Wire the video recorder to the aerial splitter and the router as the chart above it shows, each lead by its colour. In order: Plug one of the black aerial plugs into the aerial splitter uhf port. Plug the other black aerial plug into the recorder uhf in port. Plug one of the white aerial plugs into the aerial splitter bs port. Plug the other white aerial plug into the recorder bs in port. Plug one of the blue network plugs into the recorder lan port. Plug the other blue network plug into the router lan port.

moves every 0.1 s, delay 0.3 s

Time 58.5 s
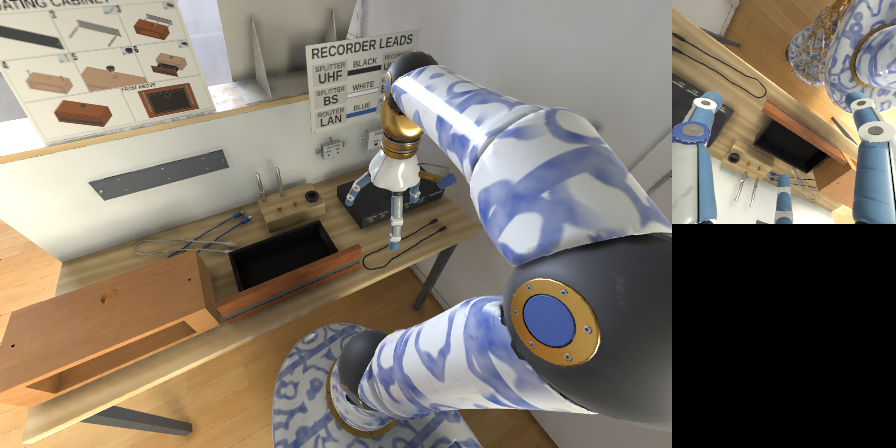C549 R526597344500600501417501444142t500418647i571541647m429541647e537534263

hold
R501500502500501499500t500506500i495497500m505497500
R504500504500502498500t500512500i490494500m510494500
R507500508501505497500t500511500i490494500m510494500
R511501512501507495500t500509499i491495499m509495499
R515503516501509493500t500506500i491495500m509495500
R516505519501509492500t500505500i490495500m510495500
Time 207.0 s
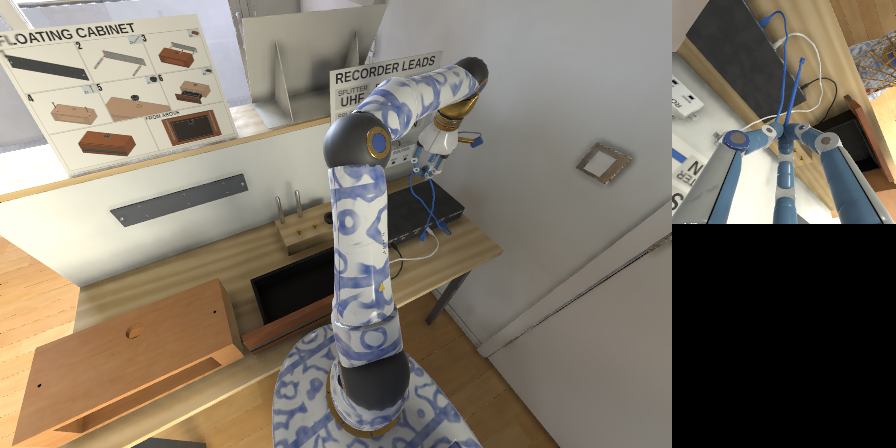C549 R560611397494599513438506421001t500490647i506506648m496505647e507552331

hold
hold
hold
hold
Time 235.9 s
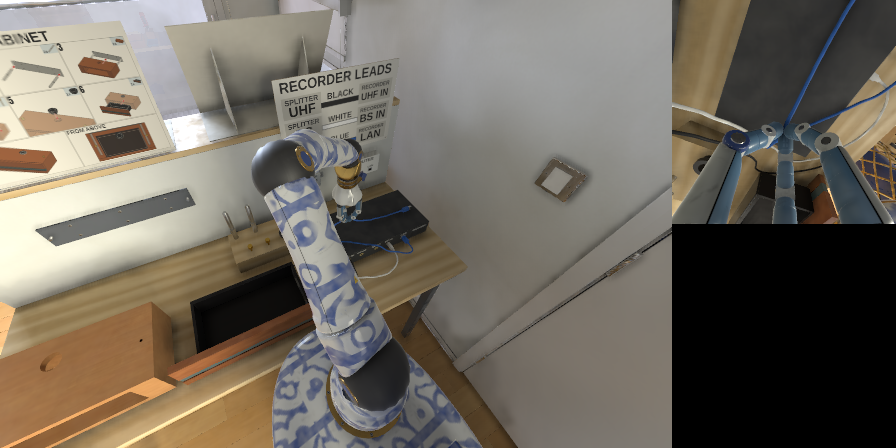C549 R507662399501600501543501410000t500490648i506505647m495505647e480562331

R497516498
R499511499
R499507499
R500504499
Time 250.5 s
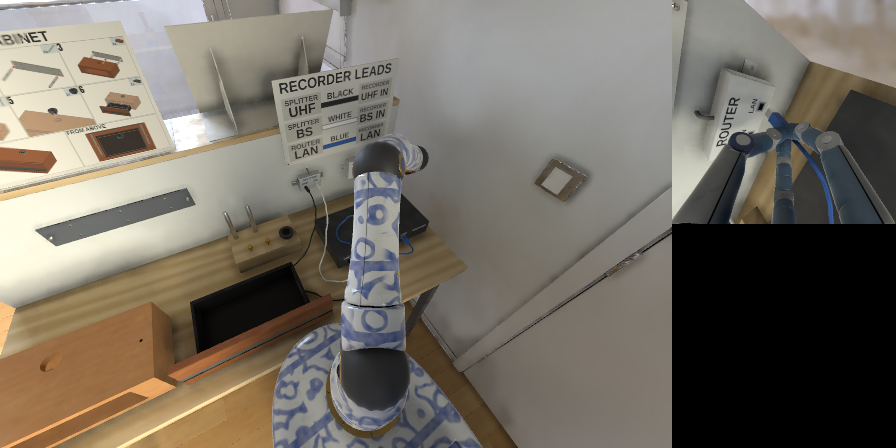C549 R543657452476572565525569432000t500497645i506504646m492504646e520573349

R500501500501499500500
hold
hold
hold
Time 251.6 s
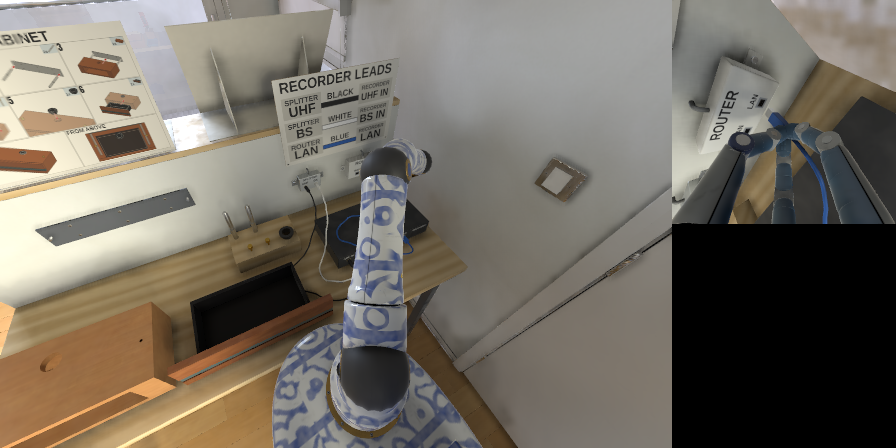C549 R542659453471571564532571437000t500497645i506504646m492504646e523577351

R498500505
R498499503
R499499503
R499500502
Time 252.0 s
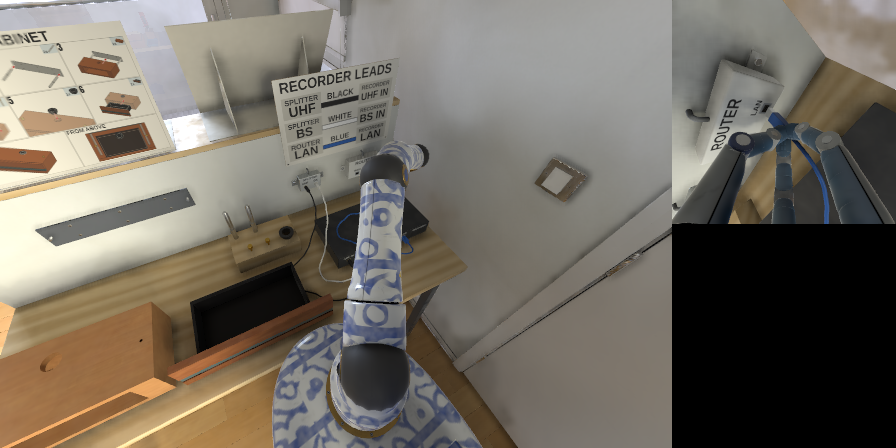C549 R540660458468573561533569435000t500497645i506504646m492504646e524583353

R499500501
hold
hold
hold
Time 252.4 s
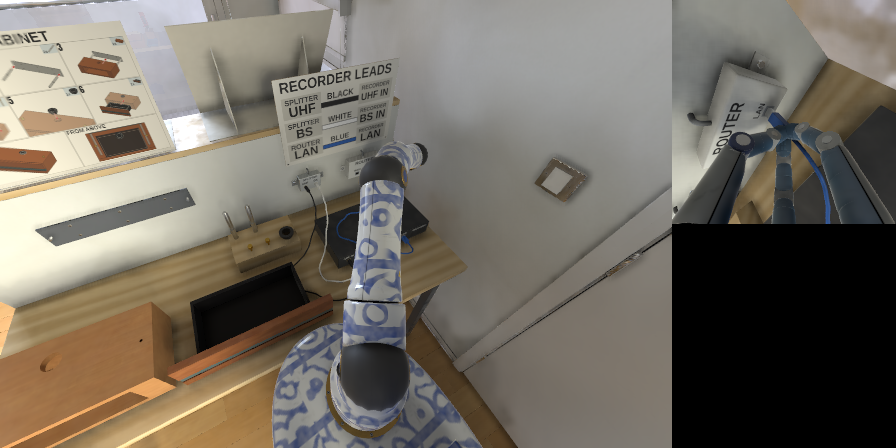C549 R539660458468573561532569435000t500497645i506504646m492504646e524584353

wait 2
R499500502
R498500505
R496499511499500502500
R494499514498500503500t500527479
R494500511501500499500
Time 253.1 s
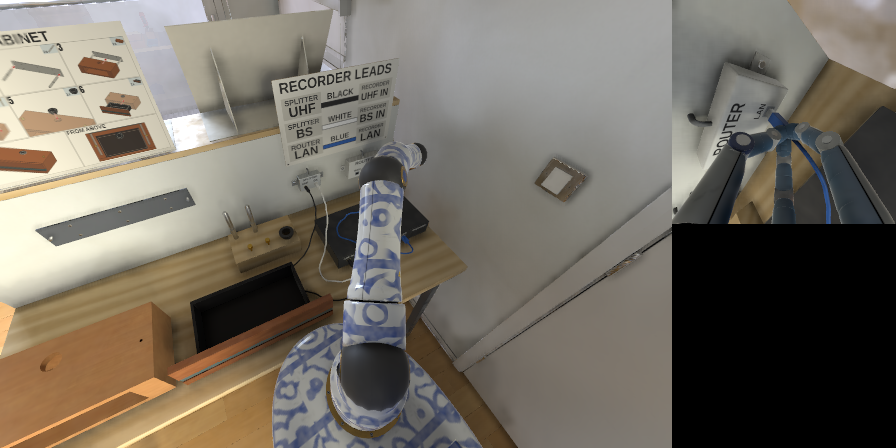C549 R539660459468573561532569435000t500497645i506504646m492504646e523584354

R494501508504500495500
R496501506503501497500
R497500506500501501500
R497500506500500502500
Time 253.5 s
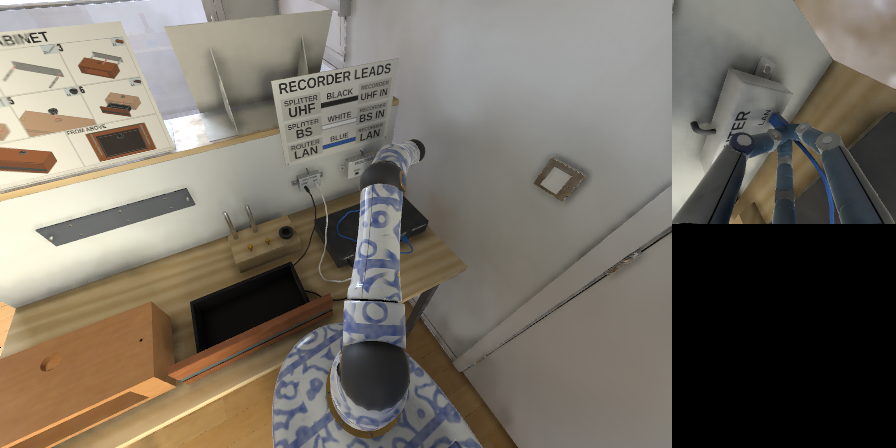C549 R538659462468573560533568435000t500499645i506506647m492506646e524588355

hold
R497501506501500501500
hold
hold
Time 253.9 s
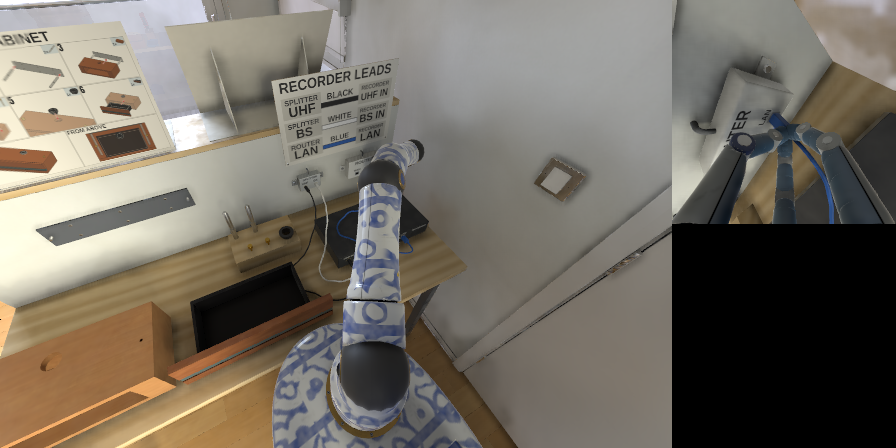C549 R538659462469573560534568435000t500499644i506506647m492506646e523587355

R499501502
R500501499
R500500498
R500500499
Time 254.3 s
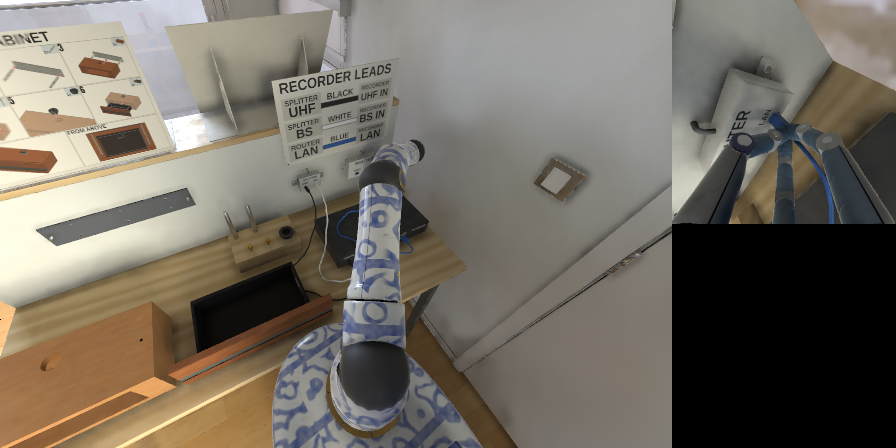C548 R538659462468573560533568435000t500499645i506506647m492506646e524588355

hold
hold
hold
hold
R501499499
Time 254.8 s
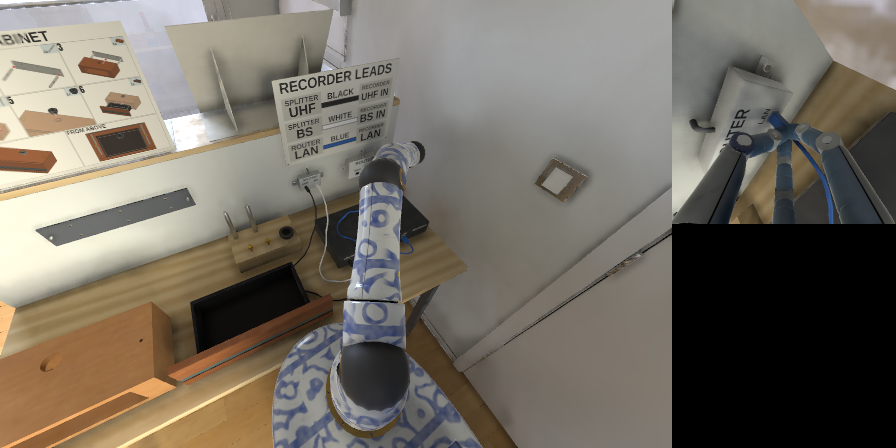C549 R538660461468573561533569435000t500498645i506505647m492505646e524586354

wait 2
Rt500522483i469481470m531482472
Rt500505493i486490486m515491487
Rt500483501i508503498m493504499
Rt500477502i517509501m485509501
Ri518510502m484510502
Ri512507502
Rm495503500
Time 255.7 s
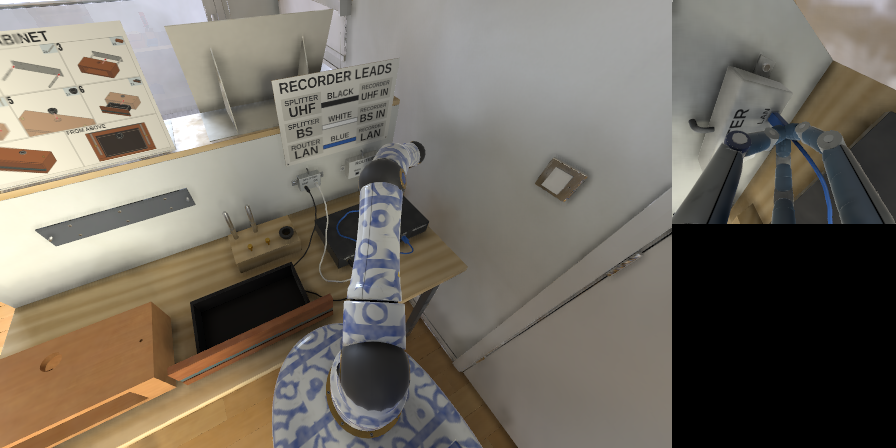C549 R538660461468573561533569435000t500494644i507504644m492504645e524586354

Rm499501500
hold
hold
R500498499
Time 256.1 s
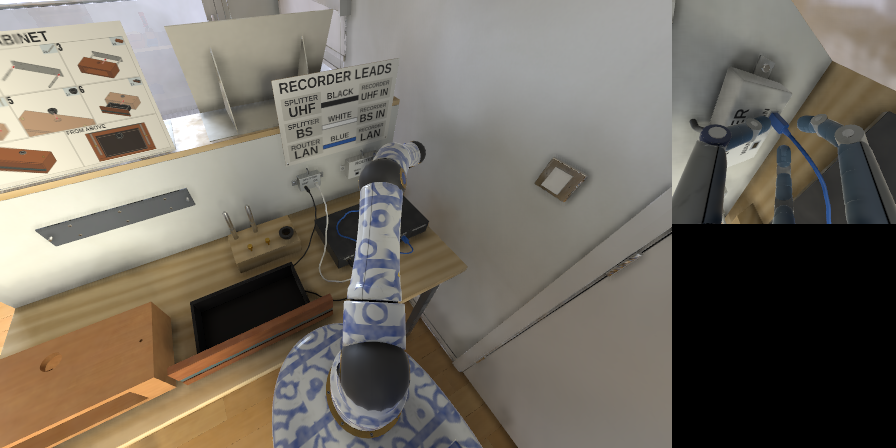C549 R538660461468573561533569435037t500474647i523513646m477513646e524586354

R501496498
R502492496
R504487492
R505480489
R507473486
R508467483
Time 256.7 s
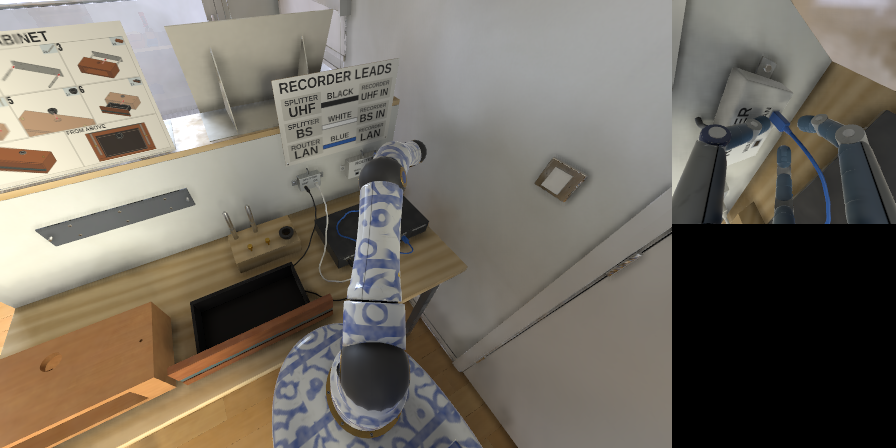C549 R539658460468573561533569435037t500474647i523513646m477513646e523585354

R509461481
R510458481
R509458481
R508465484
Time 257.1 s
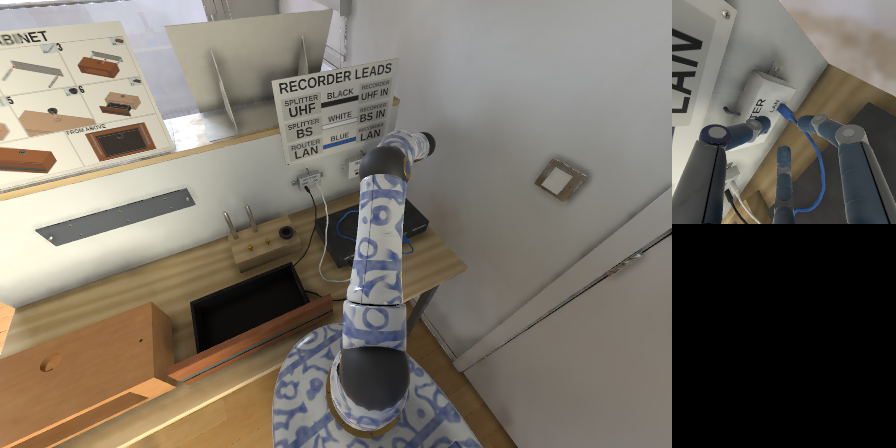C549 R542647454468572561533569435037t500474647i523513646m477513646e523575349

R506475489
R504486494
hold
hold
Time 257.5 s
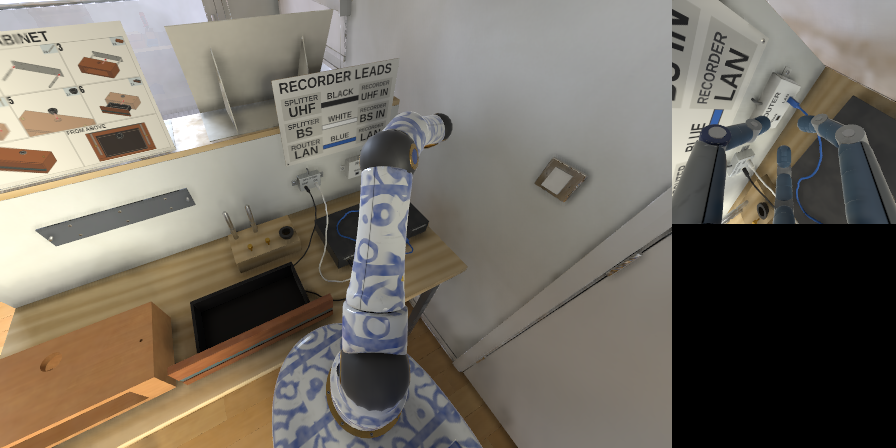C549 R545630446469572561533569435037t500474647i523513646m477513646e522564342

hold
hold
hold
R499500501
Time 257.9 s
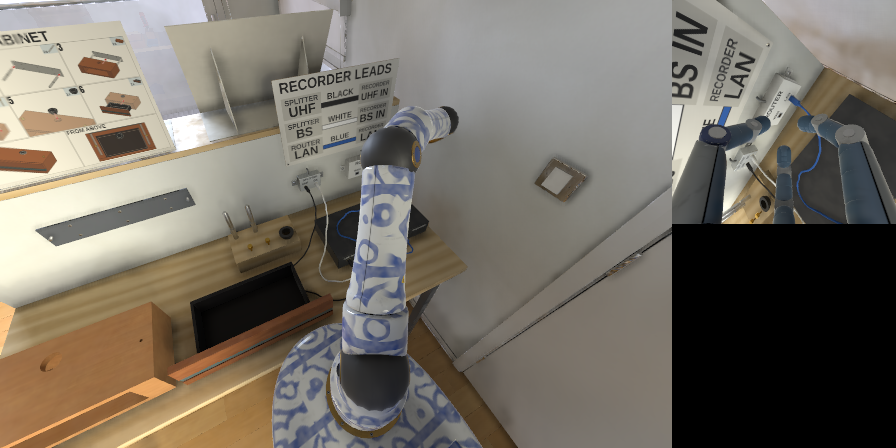C549 R546626445468573561533569435037t500474647i523513646m477513646e522562341

hold
hold
hold
hold
hold
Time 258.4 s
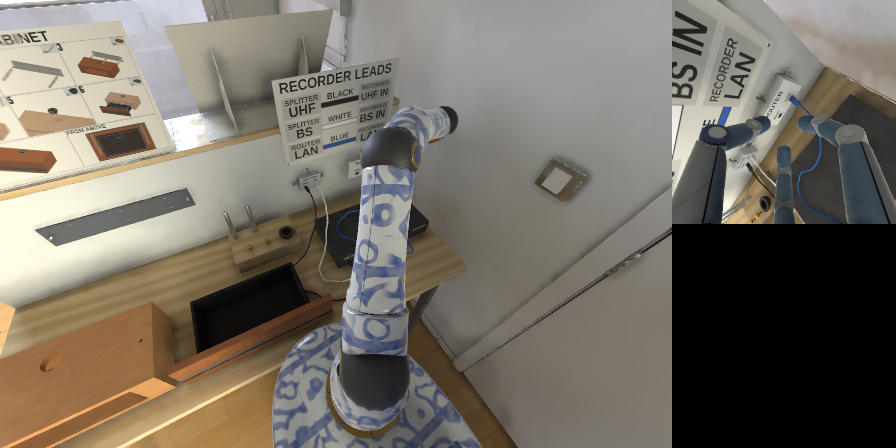C549 R546626445468573561533569435037t500474647i523513646m477513646e522562341

hold
hold
hold
hold
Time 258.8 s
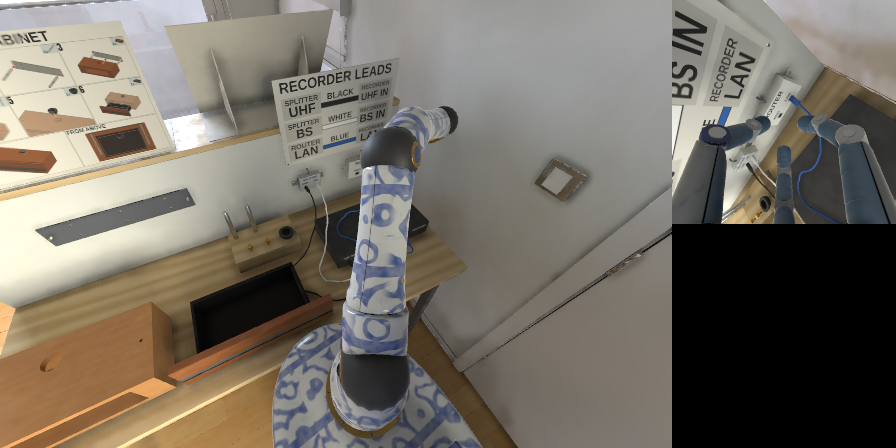C549 R546626445468573561533569435037t500474647i523513646m477513646e522562341

hold
hold
hold
hold
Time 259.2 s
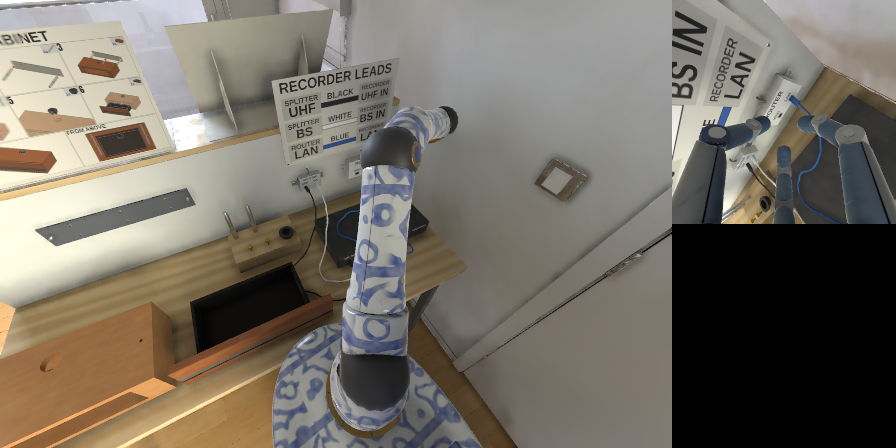C549 R546626445468573561533569435037t500474647i523513646m477513646e522562341

done
